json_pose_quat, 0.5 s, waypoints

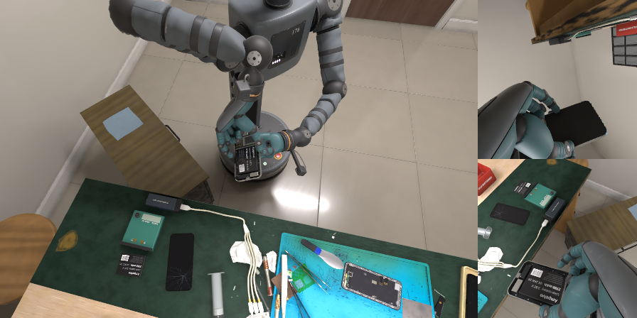R 343 -305 164, 60 6 -80, -49 -76 -43, 43, tips 15 7 125, 15 86 125, 6 44 74, -10 40 66, -22 39 59. L 350 -294 137, 22 -60 77, 48 75 45, 32, tips 16 -14 125, 16 -78 126, 6 -45 63, -10 -43 56, -22 -41 51. Camera 573 -455 677, -38 22 -90, 54 84 -2
{"right": {"position": [0.343, -0.305, 0.164], "rotation": [0.136, -0.894, 0.318, -0.285], "gripper": 0.043, "thumb": [0.015, 0.007, 0.125], "index": [0.015, 0.086, 0.125], "middle": [0.006, 0.044, 0.074], "ring": [-0.010, 0.040, 0.066], "little": [-0.022, 0.039, 0.059]}, "left": {"position": [0.350, -0.294, 0.137], "rotation": [0.918, 0.285, 0.184, -0.206], "gripper": 0.032, "thumb": [0.016, -0.014, 0.125], "index": [0.016, -0.078, 0.126], "middle": [0.006, -0.045, 0.063], "ring": [-0.010, -0.043, 0.056], "little": [-0.022, -0.041, 0.051]}}

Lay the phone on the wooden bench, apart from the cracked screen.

{"right": {"position": [0.344, -0.304, 0.162], "rotation": [0.137, -0.894, 0.318, -0.285], "gripper": 0.041, "thumb": [0.015, 0.005, 0.125], "index": [0.015, 0.077, 0.125], "ring": [-0.010, 0.040, 0.065], "little": [-0.021, 0.039, 0.059]}, "left": {"position": [0.351, -0.294, 0.137], "gripper": 0.017, "thumb": [0.017, -0.048, 0.116], "index": [0.019, -0.044, 0.116], "middle": [0.006, -0.045, 0.062], "ring": [-0.010, -0.043, 0.055], "little": [-0.021, -0.041, 0.052]}}
